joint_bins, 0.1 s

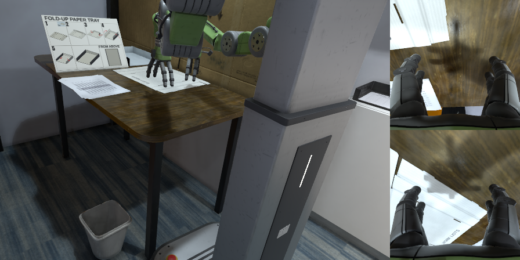R joints 5 40 26 39 48 -132 -95, 662 -252 831, 0 0 -100, -75 67 0, 126, tips 18 -74 147, 18 74 147, -18 74 147, -18 -74 146. L joints -24 43 46 1 35 -109 62, 624 -43 833, 0 0 -100, -100 -6 0, 126, tips 18 74 147, 18 -74 147, -18 -74 147, -18 74 147. Torso joints 623. Base. Camera -421 547 1182, 70 -56 -44, -57 -81 12

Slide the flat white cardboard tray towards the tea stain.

128 128 128 128 128 128 128 255 128 128 128 128 128 128 128 128 128 128 128 128 128 128 128 128 128 128 128 255 128 128 128 128 128 128 128 128 128 128 128 128 128 128 124 129
